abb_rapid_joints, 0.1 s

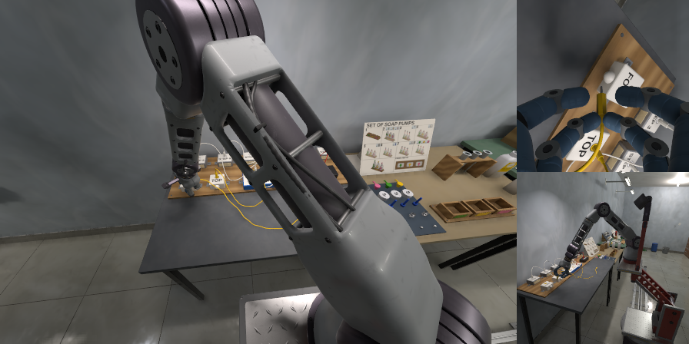R joints -40 48 102 124 -2 -124, 750 434 129, 39 29 -87, 68 55 48, 22, tips 18 -19 131, 18 19 130, -18 7 144, -18 -10 144. Torso joints 517. Base. Head -6 45. Camera 231 182 692, 71 -7 -70, -10 -100 0
MoveAbsJ [-40.0,47.6,102.3,124.2,-2.1,-123.5], vmax, fine, tool0;
g_MoveTo 22.5;
Set_thumb [18.4,-19.3,130.8];
Set_index [18.4,19.2,130.4];
Set_middle [-18.4,7.1,144.0];
Set_ring [-18.4,-10.2,144.4];
Set_torso [517.3];
Set_base [0.0,0.0,0.0];
Set_head [-5.7,44.7];

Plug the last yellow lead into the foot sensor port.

MoveAbsJ [-41.7,50.1,93.4,134.5,-13.9,-138.1], vmax, fine, tool0;
Set_index [18.4,19.6,130.5];
Set_middle [-18.4,-9.1,135.7];
Set_ring [-18.4,6.6,136.1];
Set_base [0.0,0.1,0.0];
Set_head [-5.8,44.7];
